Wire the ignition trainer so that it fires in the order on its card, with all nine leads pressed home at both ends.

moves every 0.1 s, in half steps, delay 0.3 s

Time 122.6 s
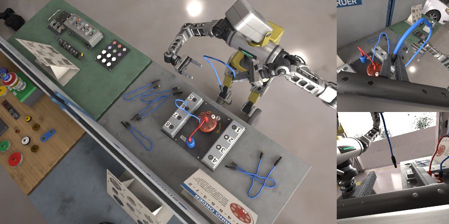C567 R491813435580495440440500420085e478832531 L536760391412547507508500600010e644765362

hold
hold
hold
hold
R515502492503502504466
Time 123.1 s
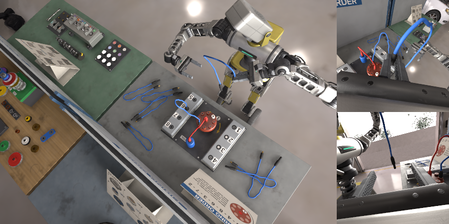C567 R491813435580495440440500420085e478832531 L536760391412547507508500600010e644765362

R532504481507502509500
R546506473510504515500
R559508465513506518500
R569510459517506520500
R572510457517506520500
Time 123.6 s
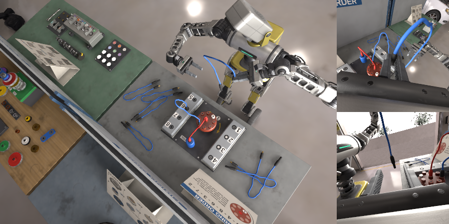C567 R496813432579501439439500421051e477831531 L536760391412547507508500600010e644765362

R569510459515508518500
R559508465515508516500
R544504473512504512500
R530502481507502509500
R515502492
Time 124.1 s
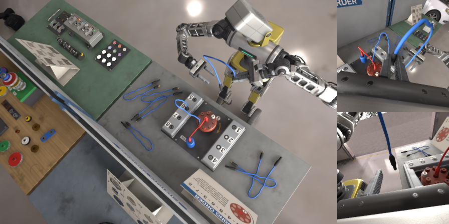C567 R514816421574524437435500424051e470826526 L536760391412547507508500600010e644765362

hold
R500500500
hold
hold
hold
hold
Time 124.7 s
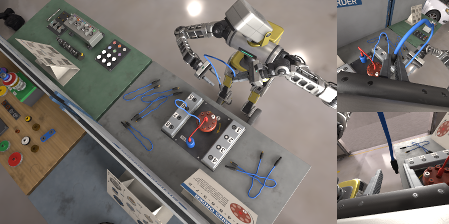C567 R520817418571531437434500425051e467825519 L536760391412547507508500600010e644765362

hold
R509504491500502500500
R517508479
R522510474500502502500
R525510476
R521510481
R518508485
R511504490
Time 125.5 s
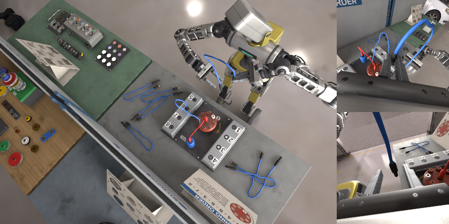C567 R523818414570531436433500426051e466827514 L536760391412547507508500600010e644765362

hold
hold
R498500502500500500460
R500500502500500500460
R500500500500500500460
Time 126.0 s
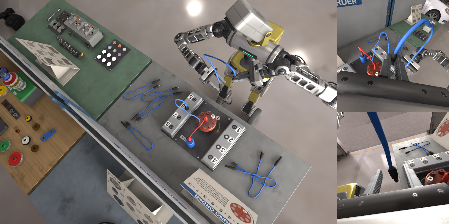C567 R527820410570531436432500426051e467829509 L536760391412547507508500600010e644765362

R500500500500500500479
R498500498500502500500 L500502500
R491504493502506502500 L495520497
R482508489502512502500 L489542494502500500500
R473510482505520503500 L480566489
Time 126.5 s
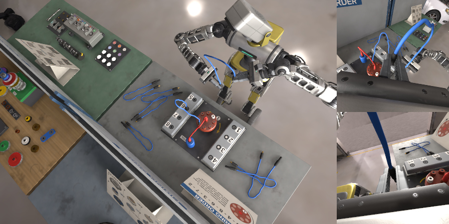C567 R527820411570532436432500426013e467829509 L536760391412547507508500600010e644765362

R466514479507524505500 L474584486502500500500
R460516474507530505500 L471596484504498499500e494526489
R455518470507534505500 L471600482e492524489
R453518471509534507500 L473600482502498500500e488528488
R453518471509534505500 L474602478e486532486
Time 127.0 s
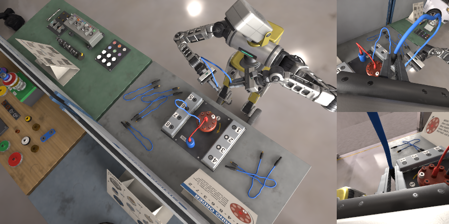C567 R521822407559536428423500436011e466827510 L531774388412547507508499600010e644770359

R453518471509534505500 L480602473500498502500
R453518473509534505500 L484600472498498502500
R460516478509530503500 L488600472498496502500
R467512483506524501500 L490602473498492500500
R474508486504518501500 L495598479496490501500
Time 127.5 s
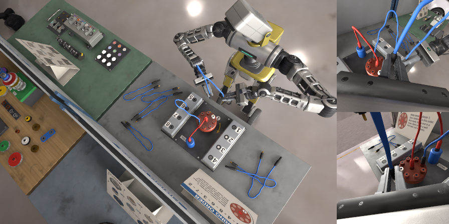C567 R508827399532544416407500464011e465828507 L524802382412547507506497600010e641779356

R482506491502514502500 L498588484496490501500
R491504495 L498568488498492498500
L499546492498494498500
L499522494
L500506498500498500500
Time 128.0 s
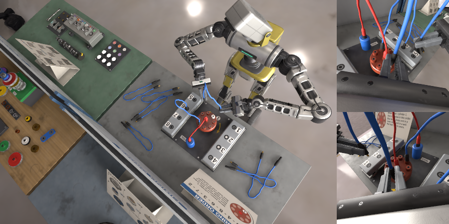C567 R500830394513549414401500485011e467832502 L522829376411546500499499600010e638794353

hold
hold
R481504509502500500500 L495498493498502500500
R458510518 L488496486
R435516528 L483498480500504502500
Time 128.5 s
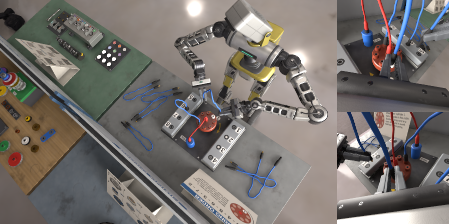C567 R500830394512549414401500486011e467832502 L521836375412547497496500600010e637799353

R418520533502502502500 L482502472500506502500
R405520530e495450563 L481512466500510502500
R400522521502502502500e497458545 L480516461502510502500
R402518493501502504500e496488501 L472520462504510501500
R407514463501502506500e492514463 L463520467502512502500
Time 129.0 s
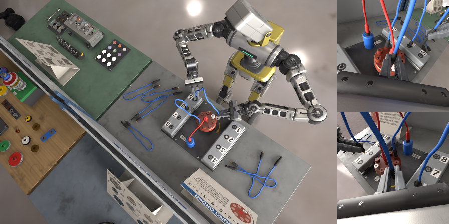C567 R486834399512551415401500486011e466825514 L518836371411546499499500600010e635797352

R421512435501502506500e491526429 L456518474500512500500
R433508417499502506500 L451514483498510498500
R444510409 L452510493497508496500
R450518408 L459510496497506496500
R456530412500502498500 L467510497498504498500
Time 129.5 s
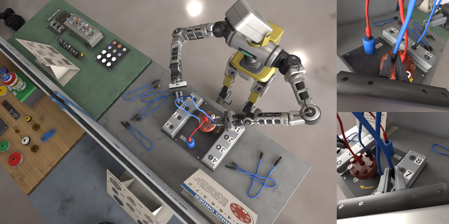C567 R461838394509552415401496487011e464823511 L509841362411545510511498599010e624788350

R463536419499504494500 L475512498500504498500
R474538435499502492500 L484516498
R481536456499502494500 L490518500
R490534475 L496518501
R499530490 L500514500
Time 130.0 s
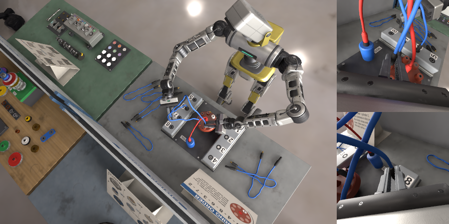C567 R447845370509551415401497488011e465828484 L498844360413547515517500599012e608781351

R502518498 L500508500
R500506500
hold
hold
hold
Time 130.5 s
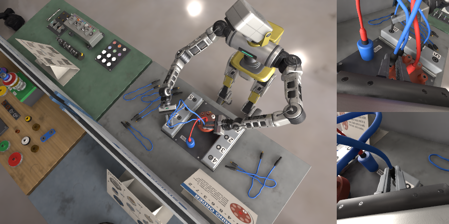C567 R445853363509551414401500489013e468830476 L497848360413547515517500599015e606784351

R500504500 L500504502
R498510500 L500510502
R498516500 L500512500
R500520500 L500512498
R502522500 L500512500
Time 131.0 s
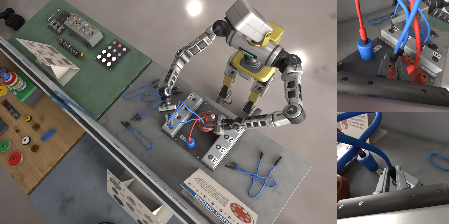C567 R444854363509551414401500489015e468830476 L497848360413547515517500599015e606785351

R500522500 L500514500
R500520500 L500516500
R500524500 L500520500
R500530500 L500522500
R500530500 L500524500
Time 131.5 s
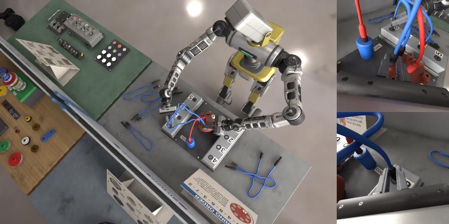C567 R444858363509550414401500489016e470832476 L497851360413547515517500599015e607788350

R500536500 L500530500
R500542500 L500534500
R500548500 L500536500
R500546500 L500534500
R500540500
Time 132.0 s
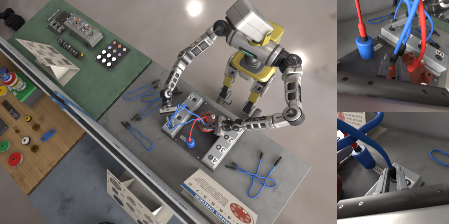C567 R444861364509549413401499490016e471834476 L497853360412545515517501599015e607792350

hold
R500528500 L500526500
R500520500 L500518500
R500514500 L500512500
R500508500 L500506500
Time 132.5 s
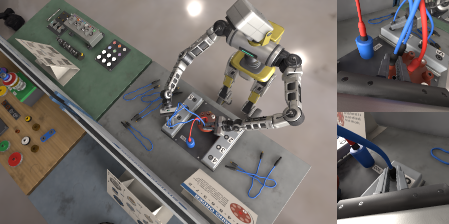C567 R444863364509548413401499490016e472835475 L497853360412545515517501599015e607793350

R500506500
L500504500
hold
hold
R500506500502500500511 L500504500500500498511
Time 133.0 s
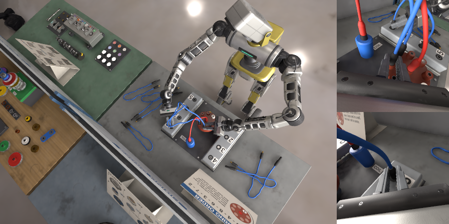C567 R444863363509550414401500489016e471834476 L497853360413547515517500599015e607791350

hold
hold
hold
R499492508 L506496499
R497484523 L516492498
R497478537504500497500 L524486496
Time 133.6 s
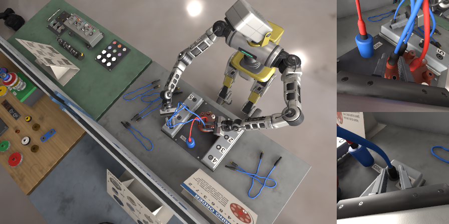C567 R444864363509551414401500489027e471834475 L497854360413547515517500599026e606790350

R498474543509502493503 L528480496
R500476542518506483500 L530480496500502502524
R504480538528510473500 L530480499501502506500
R504484538538512468500 L535478503504502512500
R504486542546512469500 L541474506507504519500
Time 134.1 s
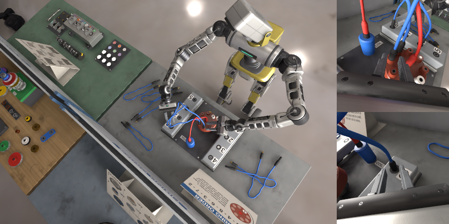C567 R444859372510555417401505491030e468832483 L503850359413547515517500599026e611787350

R502486552551514476500 L548466511508506527500
R499488563554514486500 L557462516509506533500
R496488569556512494500 L561458517512506537500
R493488572559512499500 L563458517511508535500
R493488572559514501500 L561456517511512531500
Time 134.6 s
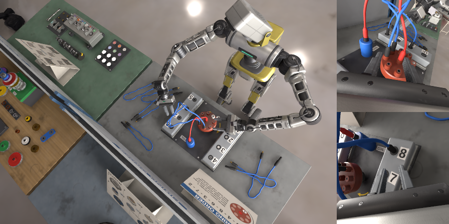C567 R445854385518580443405529512030e463822482 L514842361407530520521498598050e627790350

R493488572557516502500 L561456517510516525500
R493488572557516502500 L561454515507520521500
R494488570557518500500 L561454513506524515500
R496488567556520496500e503458463 L561454513503528510500
R498490567556524494500e505454469 L561452513501532506500
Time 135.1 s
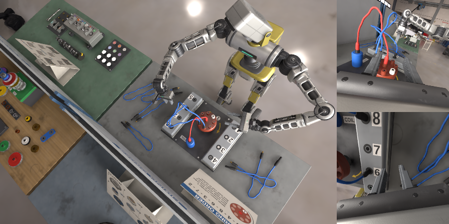C567 R442851405514599490409516538030e460810477 L532830366405500532532496595050e646796356

R499490563549526493500e506458473 L556456512498532502500e527496516
R500494555541524492500e507458477 L548462509498530500500
R502496550537524490500e507456477 L544466508498526500500
R504502550533528489500e509460476 L537470506496522501500e505496505
R505508550528532488500e509474480 L533476505498520500500e505500503
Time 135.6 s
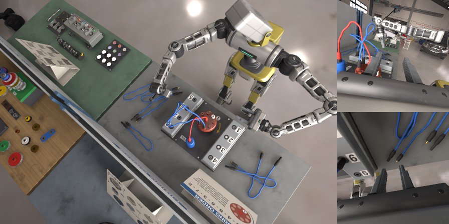C567 R442848423522591535421496561030e461799469 L548817369417493556556498583050e656793361

R507514547522534487500 L527478504498518500500
R513538547510542488500e487510532 L521482503498514500500e498498502
R517566546497548492500e474514571 L517486504498510500500e500496502
R517578534482548501500
R519578519475542508500
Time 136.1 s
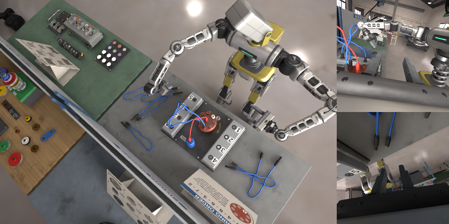C567 R444850436545576547441486579030e463792465 L558810371430495571571500570050e658792363

R516560510479530509500 L500500500
R509538505487520506500
R502518502492510503500
hold
hold
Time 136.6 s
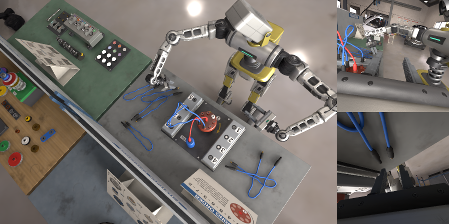C567 R448869443555582516474499597030e456795487 L559809371432495573573500568050e658791363

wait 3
R498500500
hold
hold
R504520501
R509538503500502502500
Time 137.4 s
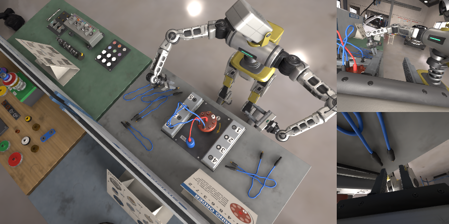C567 R448870443555583512477501597030e456795490 L559809371432495573573500568050e658791363

R509538503
R504530501
R502520500
R502512500500502500500
R500510500
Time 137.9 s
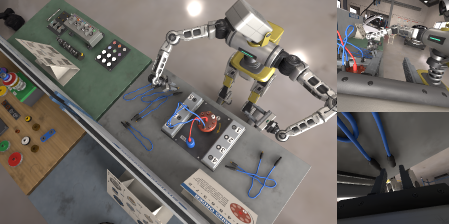C567 R449877444554583512478500597030e456798490 L559809371432495573573500568050e658791363

R500510500
R500510500
R500510500
R500510500
R500510500
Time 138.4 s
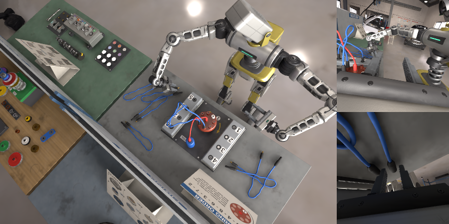C567 R450880444554583512479500598030e457800489 L559809371432495573573500568050e658791363

hold
hold
R500500500500500500470
hold
hold
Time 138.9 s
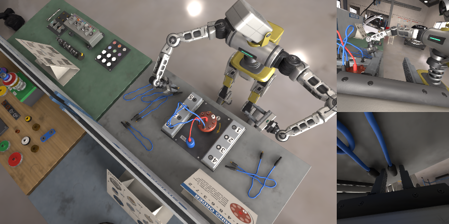C567 R450883444554583512479500598030e457801488 L559809371432495573573500568050e658791363

hold
R500496500
R500482500
R500464500
R500454500
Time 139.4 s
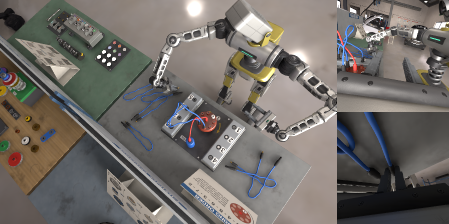C567 R450883444554583512479500598011e457801488 L559809371432495573573500568050e658791363

R498450500
R498448500500498502500
R496446499501496504500e500466510 Le500502500
R491442495500494510500
R489438492498490514500
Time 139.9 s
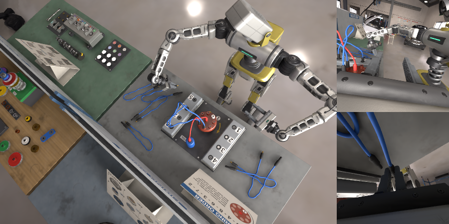C567 R449872444554583512478500598011e456797492 L559809371432495573573500568050e658791363

R487436492498488516500
R485434492498490516500
R484434490498490516500
R486434490496488517500
R486434490496488517500
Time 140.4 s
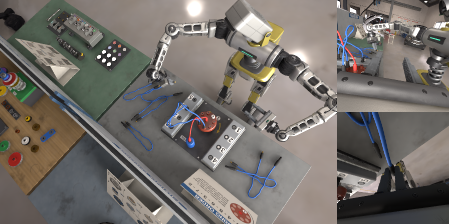C567 R446855442542589514471498596011e456787495 L559809371432495573573500568050e658791363

R484434490496488517500
R484434490497488519500e508464501
R484434490495488519500e509464503
R485434492494488517500e509468505
R487434492494488517500
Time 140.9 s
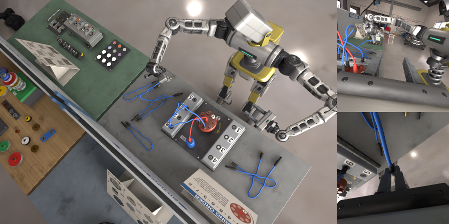C567 R442836440526595515461496592011e458778497 L559809371432495573573500568050e658791363

R487434492495488519500 L500500500
R487432494495488519500
R485432496493488519500
R485432496493486519500
R485432496493486519500
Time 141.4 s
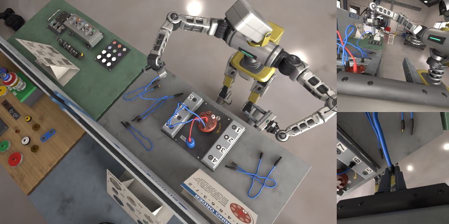C567 R438818437507599512451493587011e460770498 L559809371432495573573500568050e658791363

R487432496493488519500
R487432496491488522500
R488430498491486522500
R488430500491486520500e514474512
R488430498491486520500e516474512
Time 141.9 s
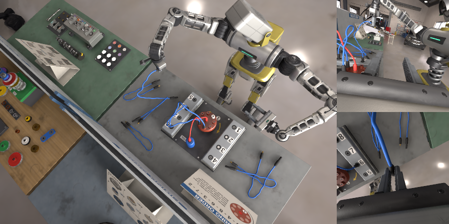C567 R434798436487599505443489581011e463763500 L559809371432495573573500568050e658791363

R488430500489486520500
R490430500489486520500
R490430500489486520500
R490430500489486520500
R488430500487486520500
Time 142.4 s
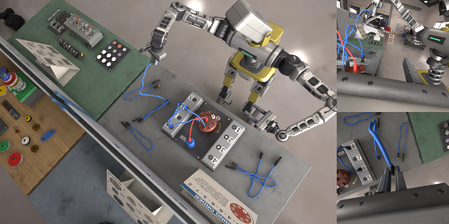C567 R431779436469595492434484574011e466757503 L559809371432495573573500568050e658791363

R490428500487486520500
R490428500487486520500
R492432499489486518500
R494444499490488516500
R494458499492490511500e509490509
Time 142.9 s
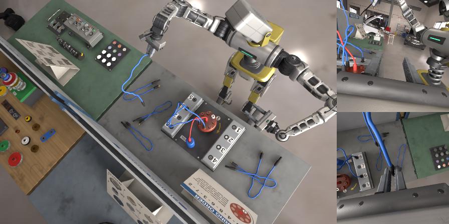C567 R428759436454585477428479566011e469753506 L559808371432495573573501568050e658791363

R496476501495494507500
hold
hold
hold
R500500500
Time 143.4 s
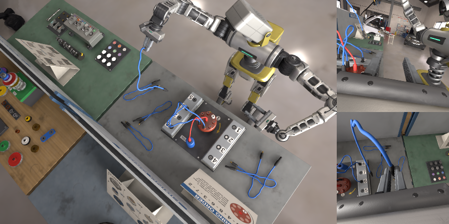C567 R427748436447578467425475561011e471750508 L559808371432495573573501568050e658791363

hold
hold
hold
hold
hold
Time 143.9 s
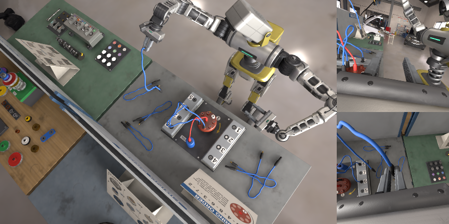C567 R427748436447578467425475561011e471750508 L559808371432495573573500568050e658791363

hold
hold
hold
hold
hold
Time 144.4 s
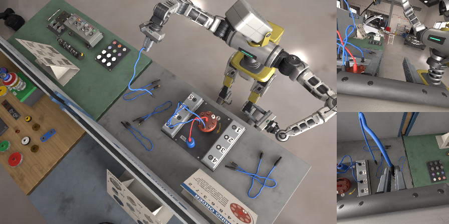C567 R426748436447578467425475562011e471750508 L559808371432495573573500568050e658791363

hold
hold
hold
hold
hold
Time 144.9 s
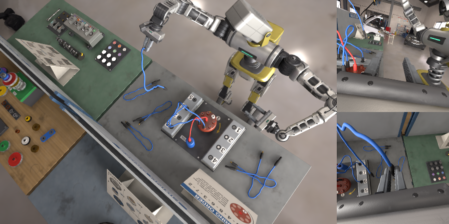C567 R427748436447578467425475561011e471750508 L559809371432495573573500568050e658791363

hold
hold
hold
hold
hold
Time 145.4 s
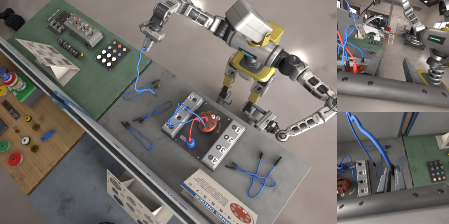C567 R427748436447578467425475561011e471750508 L559809371432495573573500568050e658791363

hold
hold
hold
hold
hold
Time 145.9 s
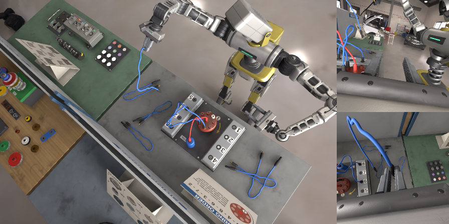C567 R427748436447578467425475561011e471750508 L559809371432495573573500568050e658791363

hold
hold
hold
hold
hold
